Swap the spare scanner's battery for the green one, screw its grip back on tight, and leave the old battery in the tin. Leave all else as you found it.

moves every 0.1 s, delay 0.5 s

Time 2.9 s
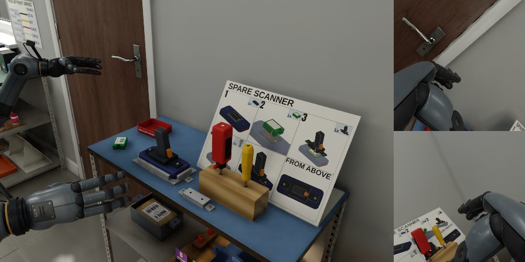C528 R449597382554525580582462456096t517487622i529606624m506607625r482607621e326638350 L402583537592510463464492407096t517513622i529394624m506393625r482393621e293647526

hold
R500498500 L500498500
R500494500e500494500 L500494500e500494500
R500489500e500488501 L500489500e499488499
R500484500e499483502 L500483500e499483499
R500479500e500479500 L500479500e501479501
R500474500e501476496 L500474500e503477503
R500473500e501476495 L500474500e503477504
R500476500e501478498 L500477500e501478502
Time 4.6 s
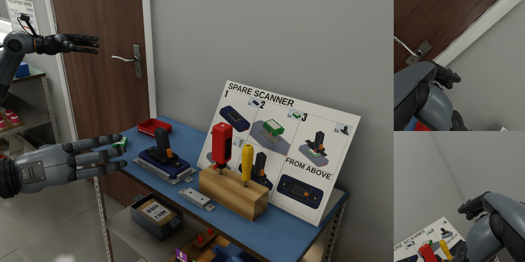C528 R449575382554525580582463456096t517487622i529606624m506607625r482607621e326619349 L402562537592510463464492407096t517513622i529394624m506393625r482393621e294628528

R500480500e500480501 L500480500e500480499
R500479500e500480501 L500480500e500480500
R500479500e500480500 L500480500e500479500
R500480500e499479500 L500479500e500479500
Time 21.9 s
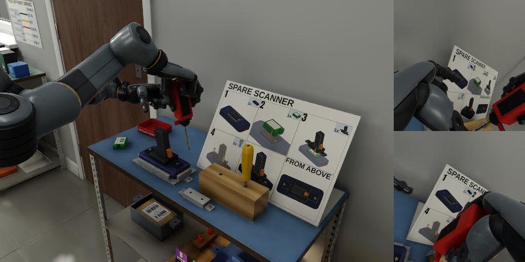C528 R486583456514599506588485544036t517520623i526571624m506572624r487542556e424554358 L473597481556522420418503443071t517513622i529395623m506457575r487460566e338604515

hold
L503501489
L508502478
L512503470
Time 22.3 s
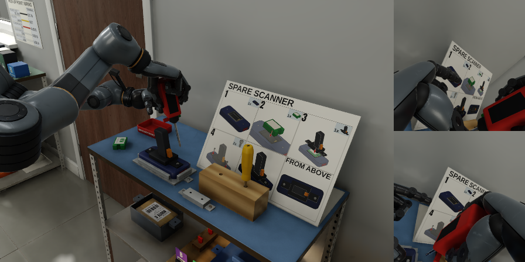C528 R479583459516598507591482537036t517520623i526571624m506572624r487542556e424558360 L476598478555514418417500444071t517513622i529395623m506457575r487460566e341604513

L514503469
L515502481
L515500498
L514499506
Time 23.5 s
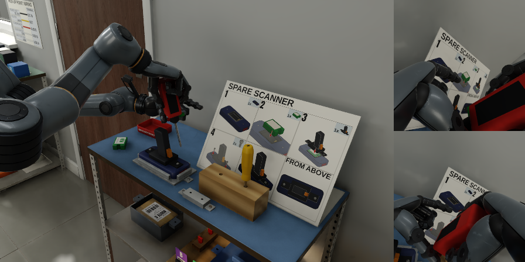C528 R480584459516598507591483537036t517520623i526572624m506572624r487542556e424558360 L487600468555514418417500445073t517515621i529395623m506457575r487460566e352601503

R500500501 L476498538509498502500
R503506504499500503500 L478496532513497503500
R506514508498500506500 L480495524516497504500
R510521512498500508500 L481494521517496505500
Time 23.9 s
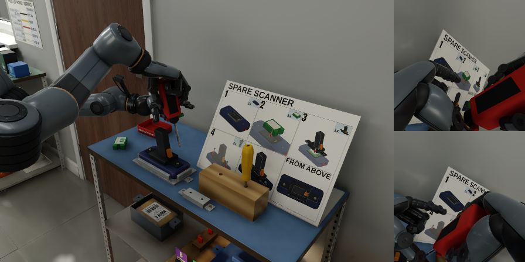C528 R479584459516599507591483537036t517520623i526571624m506572624r487542556e424558360 L480600469556514418417500444069t517512622i529395623m506457575r487460566e346604503

R511524515498500509500 L482495520516496505500
R509522514498500508500 L482496520516496505500
R507515510498500506500 L482496520517496504500
R503507504 L481495519517496504500
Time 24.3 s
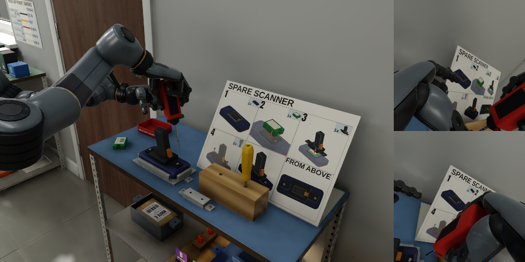C528 R480586460513599506592486538036t517520623i526571624m506572624r487542556e424558361 L470599484558528424419506441070t517513622i529395623m506457575r487460566e336605514

L481495518517496505500e490495516
Re501497499 L481495518517496505500e491494517
L482496519517496505500e491494514
L483496519516496505500e491494513
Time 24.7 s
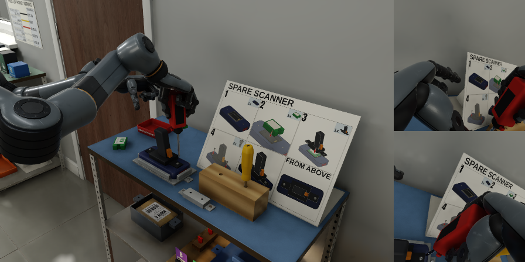C528 R484596466500600502593499538036t517520623i526571624m506572624r487542556e427561370 L462598494560550437422515439071t517513622i529395623m506457575r487460566e330605519

R500499500 L482496519516496504500e492494513
L482497519517496505500
L482497519517495505500
L482496519517495504500
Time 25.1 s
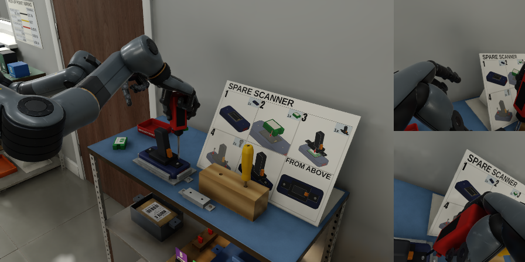C528 R485597466499600502593500538036t517520623i526571624m506572624r487542556e428561372 L454596503559568456425526439071t517513622i529395623m506457575r487460566e325603525

L482497518517496505500
L483497517516496505500
L485498516514496504500
L488499513511497503500
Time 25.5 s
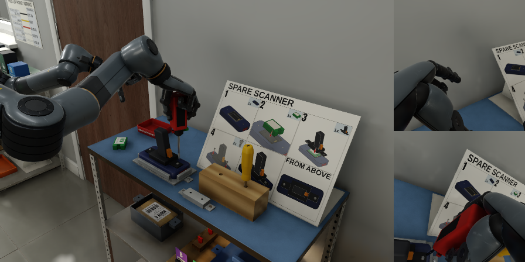C528 R485597466499600502593500538036t517520623i526571624m506572624r487542556e428561372 L447595512556580478426536443071t517513622i529395623m506457575r487460566e322601531

L492499508507498502500
L496499504504499501500
hold
hold
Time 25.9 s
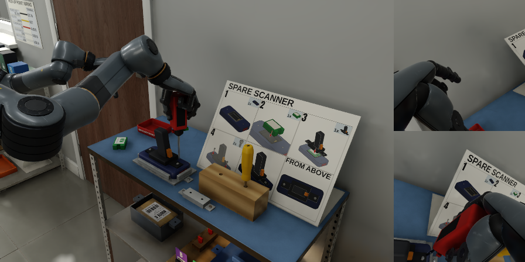C528 R485597466499600502593500538036t517520623i526571624m506572624r487542556e428561372 L439594521551586502428545448071t517513622i529395623m506457575r487460566e318598535

hold
hold
hold
hold
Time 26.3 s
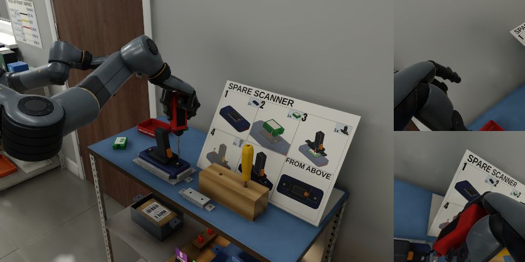C528 R485597466499600502593500538036t517520623i526571624m506572624r487542556e428561372 L436593525549586512428548450071t517513622i529395623m506457575r487460566e316597537

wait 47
Rt505534489r500501500
hold
hold
hold
hold
hold
hold
hold
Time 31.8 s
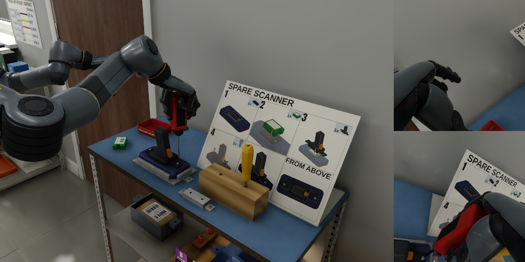C528 R485597466499600502593500538036t517519623i526572624m506572624r486543556e428561372 L436593525549586512428548450071t517513622i529395623m506457575r487460566e316597537

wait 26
Rt503534489m500482494
hold
hold
hold
hold
hold
hold
hold
hold
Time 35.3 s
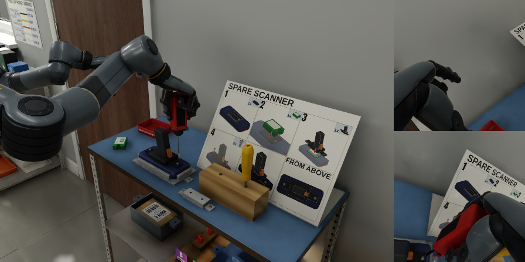C528 R485597466499600502593500538036t517520623i526571624m506572625r486543556e428561372 L436593525549586512428548450071t517513622i529395623m506457575r487460566e316597537

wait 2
R497500500
R495501499500500501500
R496503499
R499505500
R500508500
R500508500
R499508500
R499508500
R499509499
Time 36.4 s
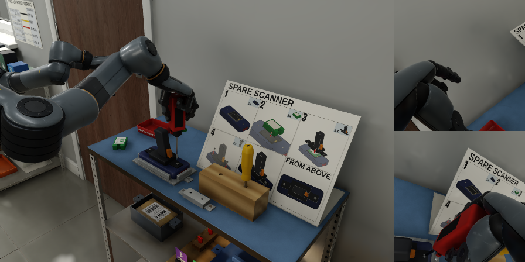C528 R484598466498600502593501538036t517520623i526571624m506572625r486543556e428561371 L436593525549586512428548450071t517513622i529395623m506457575r487460566e316597537

R499511499
hold
hold
hold
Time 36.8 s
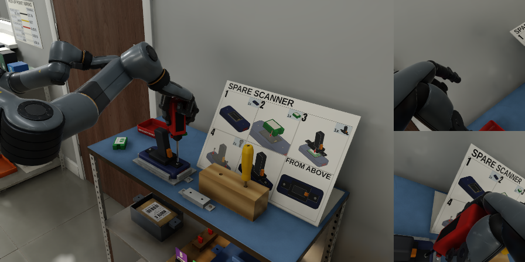C528 R484601466499600502593501538036t516520623i526571624m506572625r486543556e427563371 L436593525549586512428548450071t517513622i529395623m506457575r487460566e316597537

R500512499
R500513499
hold
hold
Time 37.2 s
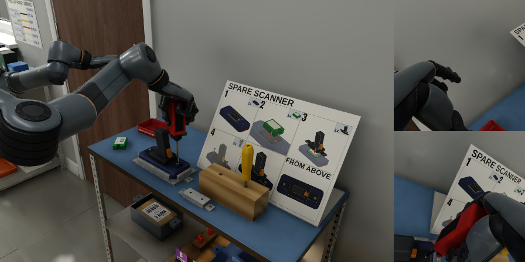C528 R484601466499600502593500538036t516519623i526571624m506572624r486543556e427563371 L436593524549586512428548450071t517513622i529395623m506457575r487460566e316597537

L502501501500500501500
R500513499 Le500497504
hold
R499513499
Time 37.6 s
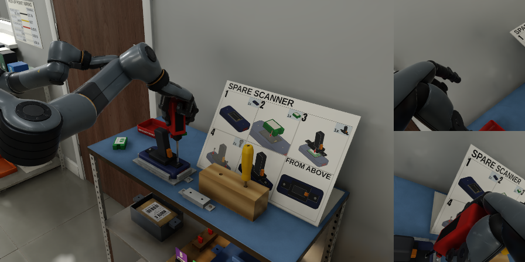C528 R484601466499600502593500538036t516519623i526571624m506572624r486543556e427563371 L436593524549586512428548450071t517513622i529395623m506457575r487460566e316597537

R499512499
hold
hold
hold
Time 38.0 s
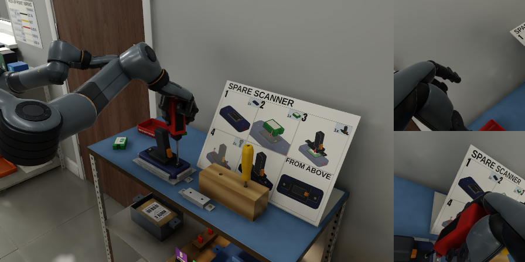C528 R484601466499600502593500538036t516519623i526571624m506572624r486543556e427563372 L436593524549586512427548450071t517513622i529395623m506457575r487460566e316596537

hold
R500512499
hold
hold
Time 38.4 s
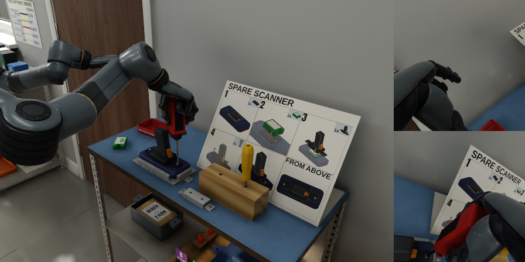C528 R484601467499600502593500538036t516519623i526571624m506572624r486543556e427563372 L436593524549586512427548450071t517513622i529395623m506457575r487460566e316596538

hold
R500512499 L502501500
hold
R500512498
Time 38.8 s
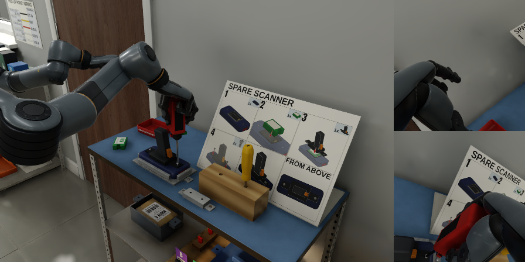C528 R484601467499600502593500538036t516519623i526571624m506572624r486543556e427563372 L436593524549586512427548450071t517513622i529395623m506457575r487460566e316596538

hold
hold
hold
hold
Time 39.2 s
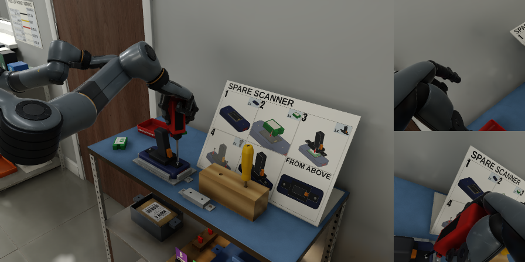C528 R484601467499600502593500538036t516519623i526571624m506572624r486543556e427563372 L436593524549586512427548450071t517513622i529395623m506457575r487460566e316596538

hold
R500505500
R500497500500500500500
R500486500
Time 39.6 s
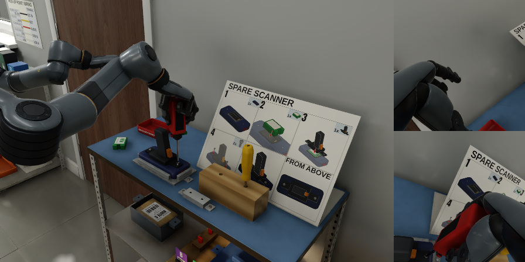C528 R484601466499600502593500538036t516519623i526571624m506572624r486543556e427563371 L436593524549586512427548450071t517513622i529395623m506457575r487460566e316596538

R498476500
R485479498500500500500e501491494
R471490495e497496489
R464498498499500501500e496502491
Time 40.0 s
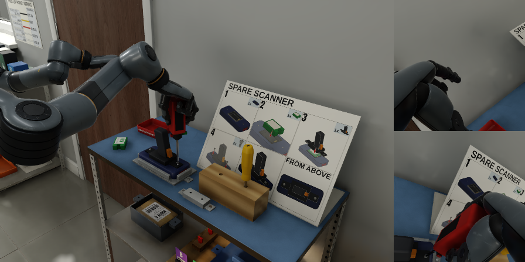C528 R484601466499600502593500538036t516519623i526571624m506572624r486543556e427563371 L436593524549586512427548450071t517513622i529395623m506457575r487460566e316596538

R464498505e498504499
R466499515e501506509
R470500523e504506518
R476501528
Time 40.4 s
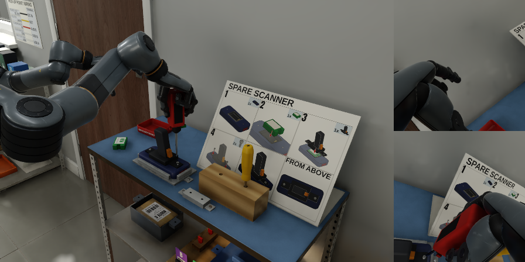C528 R482594466499600502593500538036t516519623i526571624m506572625r486543556e428560370 L436593525549587512427548450071t517513622i529395623m506457575r487460566e316596538

R484502530
R493504531
R499504528
R502503523
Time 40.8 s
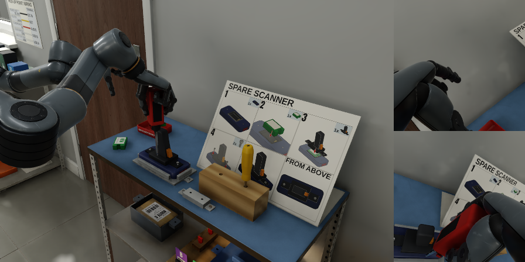C528 R467594468499600502593500538036t516519623i526571624m506572625r486543556e427562369 L436593524549587512427548450071t517513622i529395623m506457575r487460566e316596538

R502502517
R501501509
hold
R500499500
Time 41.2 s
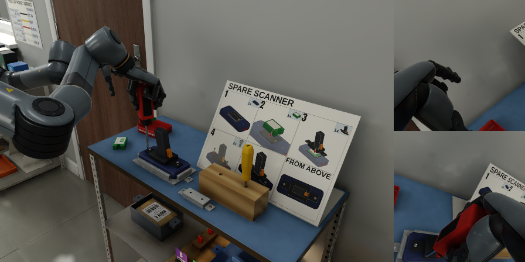C528 R460595481499600501593501538036t516519623i526571624m506572625r486543556e429565381 L436593525549587512427548450071t517513622i529395623m506457575r487460566e316596538

hold
hold
hold
hold
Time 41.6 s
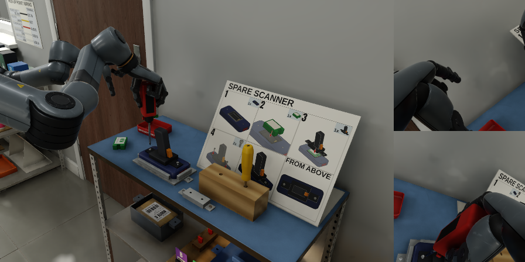C528 R460597489498600501593501538036t516519623i526571624m506572625r486543556e430565388 L436593525549587512427548450071t517513622i529395623m506457575r487460566e316596538

hold
hold
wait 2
R498499499
R496501499
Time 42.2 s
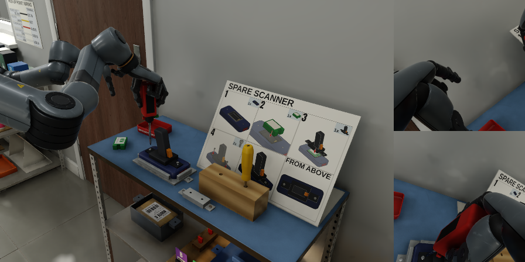C528 R461597489499600502593501538036t516519623i526571624m506572625r486543556e430565388 L436593525549587512427548450071t517513622i529395623m506457575r487460566e316596538

R496504499501500499500
R498507500
R500509500500500500500
R500509500
R499508500
R499507500
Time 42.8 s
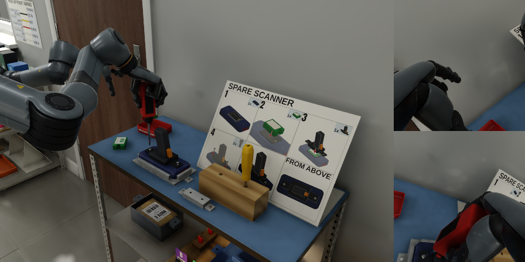C528 R460597489499600502593501538036t516519623i526571624m506572625r486543556e430566388 L436593525549587512427548450071t517513622i529395623m506457575r487460566e316596538

R499508499
R500510499
hold
R500510500
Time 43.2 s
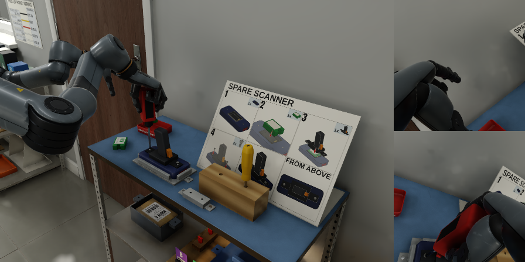C528 R460601489499600502593500538036t516519623i526571624m506572625r486543556e429567387 L436594525549587512427548450071t517513622i529395623m506457575r487460566e316596538

hold
hold
hold
hold
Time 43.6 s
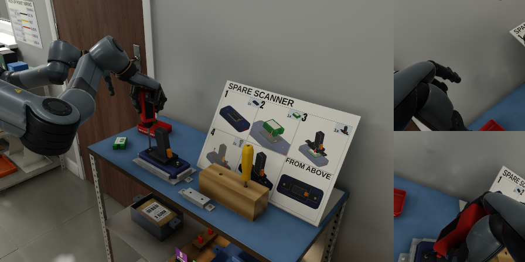C528 R459602489500600503593499538036t516519623i526571624m506572624r486543556e428568387 L436593524549586512427548450071t517513622i529395623m506457575r487460566e316596538

R501511499
hold
Rt504535489i498481495
R500511499
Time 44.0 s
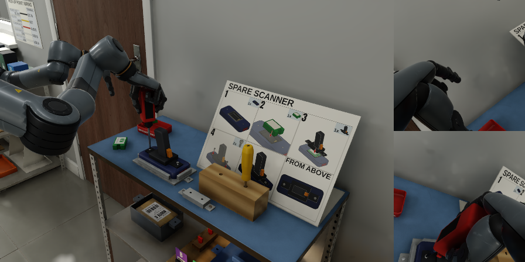C528 R459602489500600503593499538036t516519623i526571624m506572624r486543556e428568388 L436593524549586512427548450071t517513622i529395623m506457575r487460566e316596538

hold
R500511499
hold
R501511499
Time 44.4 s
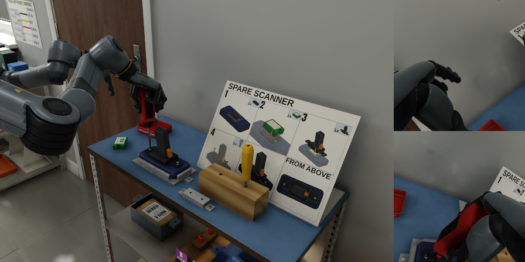C528 R459601489500600503592499538036t516519623i526571624m506572624r486543556e428568388 L436593524549586512427548450071t517513622i529395623m506457575r487460566e316596538

hold
R501510499
hold
hold
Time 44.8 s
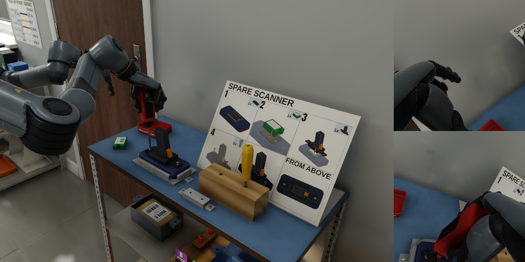C528 R459601489500600503592499538036t516519623i526571624m506572624r486543556e428568388 L436593524549586512427548450071t517513622i529395623m506457575r487460566e316596538

hold
R500510499
Re500500498
hold
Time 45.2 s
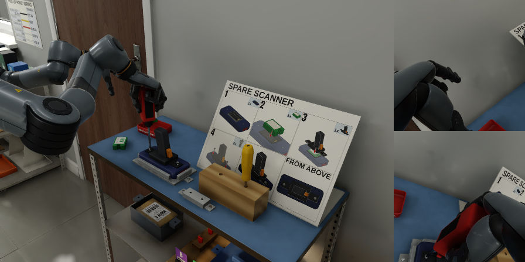C528 R459601489500600503592499538036t516519623i526571624m506572624r486543556e428568388 L436593524549586512427548450071t517513622i529395623m506457575r487460566e316596538

hold
R500510498
hold
hold
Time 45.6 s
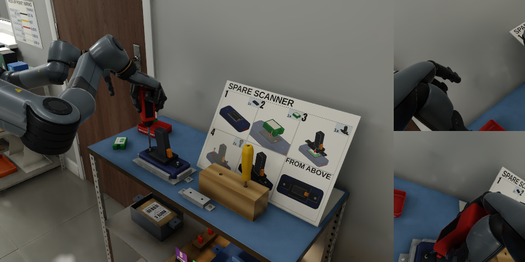C528 R459601489500600503593499538036t516519623i526571624m506572624r486543556e428568388 L436593524549586512427548450071t517513622i529395623m506457575r487460566e316596538

hold
R500510499
hold
R500507499
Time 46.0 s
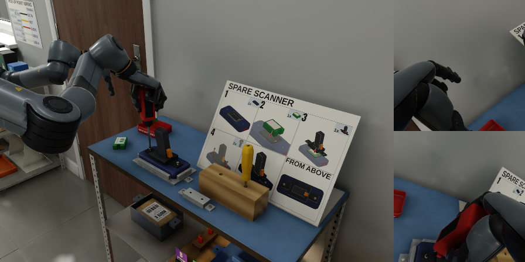C528 R459601489500600503593499538036t516519623i526571624m506572624r486543556e429567387 L436593524549586512427548450071t517513622i529395623m506457575r487460566e316596538

R500501500
R500492500500500500500
R500480500
R499475490
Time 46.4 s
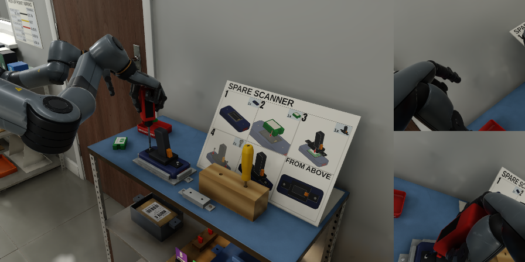C528 R459601489500600503593499538036t516519623i526571624m506572624r486543556e429567387 L436593524549586512427548450071t517513622i529395623m506457575r487460566e316596538

R498481473
R504487460e497491463
R516488456499499501500
R528488459
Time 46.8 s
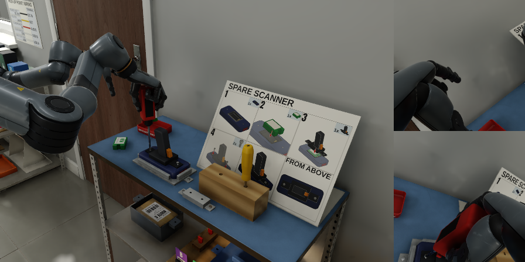C528 R460599489500600503593499538036t516519623i526571625m506572625r486543556e429567388 L436594525549587512427547450071t517513622i529395623m506457575r487460566e316596538

R537489464500498501500
R542491468500495500500
R546492471500492499500
R548494474500490500500 L499500500
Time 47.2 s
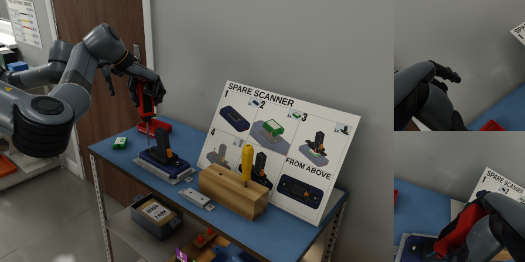C528 R461591477500600503592499538036t516519623i526571625m506572625r486543556e429564378 L436593525549587512427548450071t517513622i529395623m506457575r487460566e316596538

R549495475500488500500e500486491
R549496476501487499500e503486497
R550496476501487499500 L500500500
R548496476501488499500
